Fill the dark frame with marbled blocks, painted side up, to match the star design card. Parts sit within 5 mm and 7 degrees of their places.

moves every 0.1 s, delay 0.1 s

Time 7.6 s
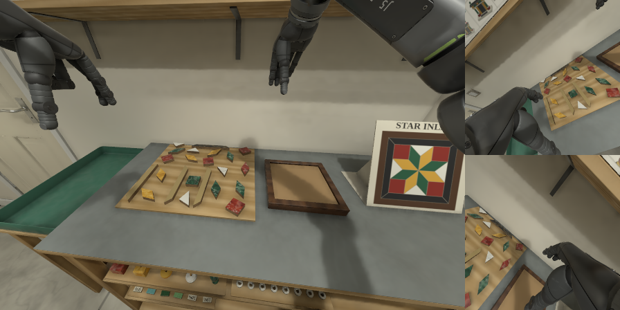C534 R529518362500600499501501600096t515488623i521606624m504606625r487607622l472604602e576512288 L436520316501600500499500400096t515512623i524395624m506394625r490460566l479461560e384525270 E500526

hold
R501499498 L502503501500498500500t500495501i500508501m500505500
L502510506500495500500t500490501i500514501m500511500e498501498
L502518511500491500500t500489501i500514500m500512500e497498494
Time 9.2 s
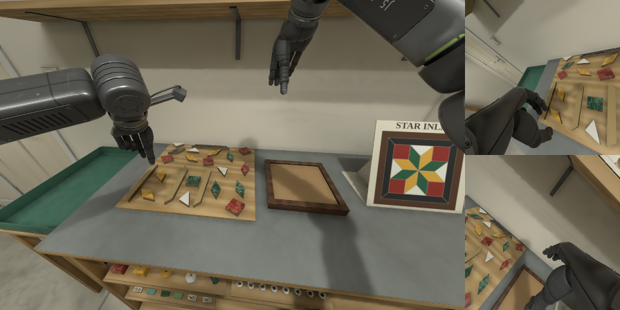C534 R529518361500600500501500600096t515488623i521606624m504606625r487607622l472604602e576512289 L441563342500600500567500426030t515476624i523431625m506431625r490460566l478461559e391524278 E500526

R501499499 L504538521500481500500
L505537520501481500500i500499500m500499500e525505521
L505536519501481500500e527504520
L504534518501481500500e527510521
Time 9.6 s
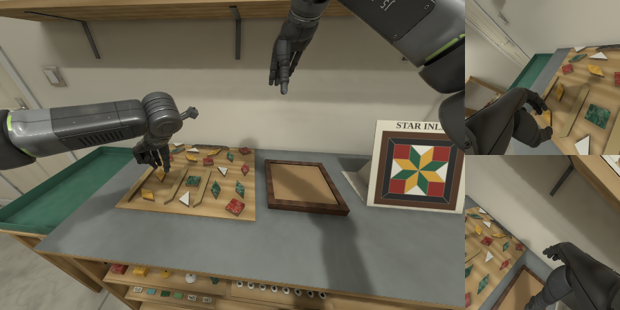C534 R529518361500600500501500600096t515488623i521606624m504606625r487607622l472604602e576512288 L442579350500600500585500447032t515476624i524430625m507430625r490459566l479461560e400528287 E500526

L504535517500481500500e525517521
L504532516500481500500
L503529515500482500500
L503525512500484501500
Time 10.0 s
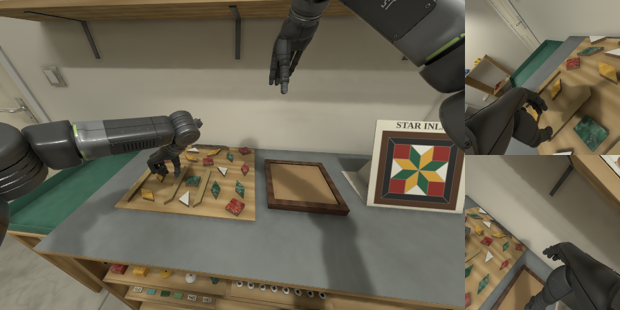C534 R529518361500600500501500600096t515488623i521606624m504606625r487607622l472604602e576511288 L444593358500600499596500472032t515476624i524430625m507430625r490459566l479461560e410533295 E500526

L502520509501486501500
L502515506501490500500
L501510504501493500500
L501504502
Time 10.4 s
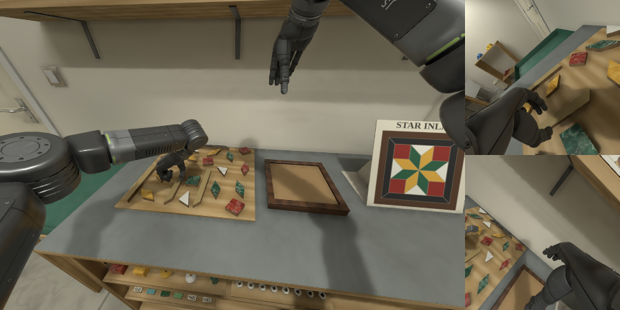C534 R529518361500600500501500600096t515488623i521606624m504606625r487607622l472604602e575511288 L444601362500600500599500489032t515476624i524430625m507430625r490459566l479461560e418540300 E500526

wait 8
L500498499
hold
L500498498
hold
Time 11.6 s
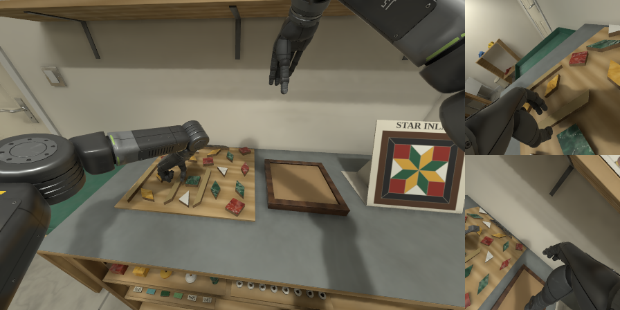C534 R529518361500600500501500600096t515488623i521606624m504606625r487607622l472604602e576511288 L445602362499600500600501491032t515476624i524430625m507430625r490459566l479461560e419541301 E500526

hold
hold
L499501503
L498504507
L498509508500501499500
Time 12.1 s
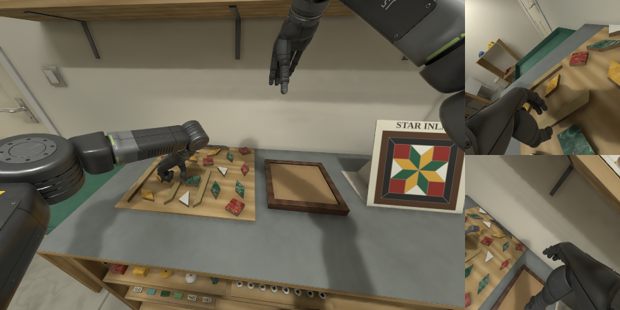C534 R529518361500600500501500600096t515488623i521606624m504606625r487607622l472604602e576511288 L444602362499600500600501491032t515476624i524430625m507430625r490459566l479461560e419541301 E500526

L498512507
L499512503
L500509500
L501504499
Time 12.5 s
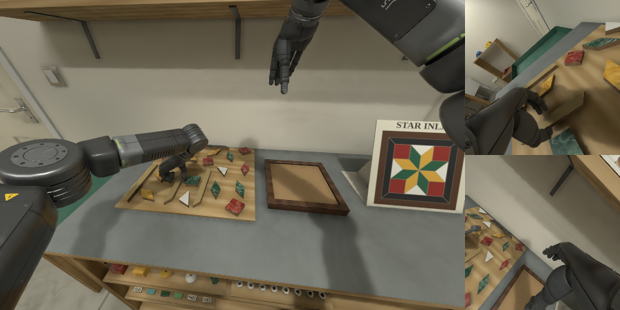C534 R529518361500600500501500600096t515488623i521606624m504606625r487607622l472604602e576511288 L444606365500600500600500490032t515476624i524430625m507430625r490459566l479461560e420544302 E500526

L500501499
hold
Lt500498500i500502500m500503500
Lt500495500i500504500m500505500
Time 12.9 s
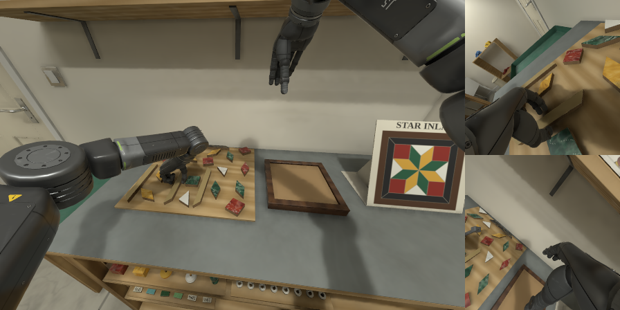C534 R529518361500600500501500600096t515488623i521606624m504606625r487607622l472604602e576511288 L444608366500600500599500490032t515476624i524430625m507430625r490459566l479461560e421545302 E500526

Li500504500m500505500
Lt500496500i500504500m500505500
Lt500496500i500504500m500505500
Lt500496500i500504500m500505500
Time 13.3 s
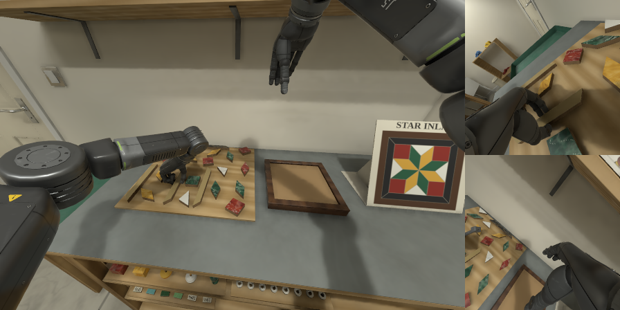C534 R529518361500600500501500600096t515488623i521606624m504606625r487607622l472604602e576511288 L444608366500600500599500490021t515471624i524435625m506436625r490459566l479461560e421545302 E500526

Lt500501500i500505500m499500500
Li500505500
Lt500492498i499502499m500505498r500500499l500500499
Lt501482495i499504498m500508497r500500497l500500498
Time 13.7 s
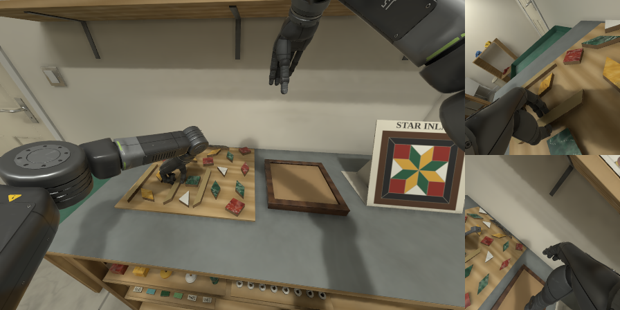C534 R529518361500600500501500600096t515488623i521606624m504606625r487607622l472604602e576511288 L444608366500600500599500490020t515473625i524439626m506437625r490459566l479461560e421545302 E500526

L500498499t502477493i499507497m500510496l500500497
L500493499i499508497r500500497e503494500
L501486499r500500497l501500498
L502479501500503500500r500500497l501499498
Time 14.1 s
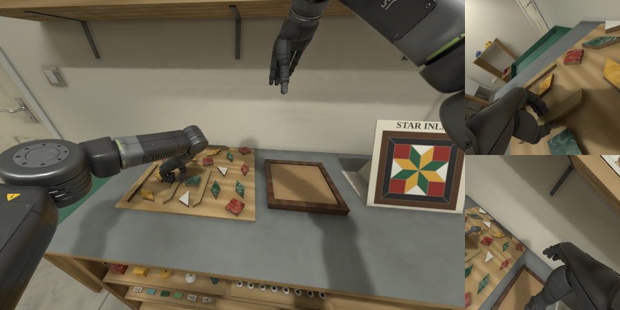C534 R529518361500600500501500600096t515488623i521606624m504606625r487607622l472604602e576511288 L444606366500600500599500490016t515469624i524438625m506438625r490459563l479461557e421544302 E500526

L503476503500506500500m499510496r500500497l501499498
L505480507500511501500r500500497l500500498
L508486510500515501500l500500498
L511491510500517500500r500499497l500500498
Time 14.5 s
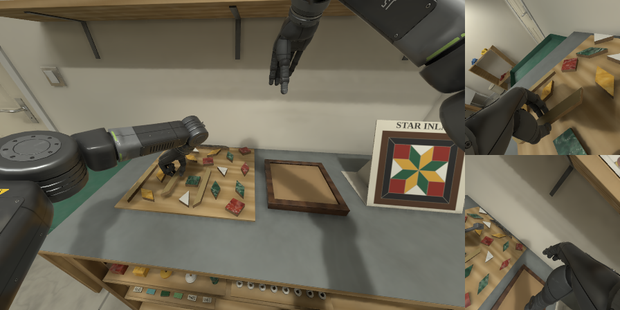C534 R529518361500600500501500600096t515488623i521606624m504606625r487607622l472604602e576511288 L445599368500600500598500479016t515469624i524438625m506438625r490460559l479460554e421540301 E500526

L512492509500517500500
L511491507500515500500t502481494l500499499
L510491505501512500500
L508491502501509500500r499499499l500499499
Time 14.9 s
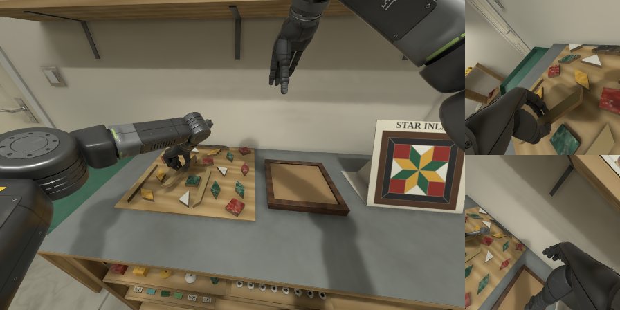C534 R529518361500600500501500600096t515488623i521606624m504606625r487607622l472604602e576511288 L450596372499600499591500458016t515469624i524438625m506438625r490459557l479459552e422538301 E500526

L506493500500506500500
L504495500
hold
hold
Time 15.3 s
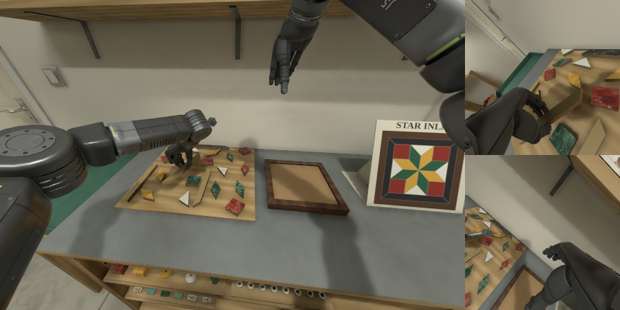C534 R529518361500600500501500600096t515488623i521606624m504606625r487607622l472604602e576511288 L452594372499600500587500452016t515469624i524438625m506438625r490458556l478459551e422537301 E500526

hold
B500500497
B502500488
B504501475
L501499499 B506501461
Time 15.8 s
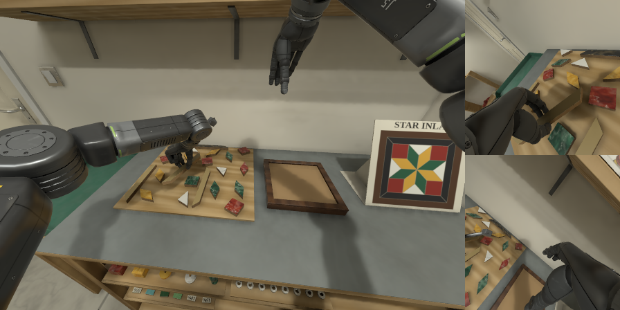C534 R529518361500600500501500600096t515488623i521606624m504606625r487607622l472604602e576512288 L452594373499600500588500452016t515469624i524438625m506438625r490458556l478459551e422537301 E500526

B507501449
B509501439
B510501432
B511501426
